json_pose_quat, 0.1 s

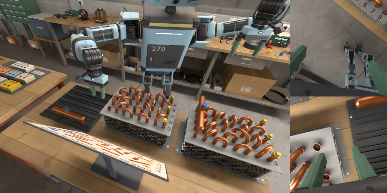R 492 -406 225, 10 -3 -99, -37 -93 -1, 46. L 409 332 440, 0 0 -100, 0 -100 0, 110. Base. Camera 1027 -200 705, -74 6 -67, 4 100 5
{"right": {"position": [0.492, -0.406, 0.225], "rotation": [0.007, 0.981, -0.188, 0.052], "gripper": 0.046}, "left": {"position": [0.409, 0.332, 0.440], "rotation": [0.001, -1.000, 0.000, 0.001], "gripper": 0.110}, "base": [0.000, 0.000, 0.000]}

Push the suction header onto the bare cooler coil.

{"right": {"position": [0.495, -0.459, 0.213], "rotation": [0.003, 0.982, -0.188, 0.033]}}
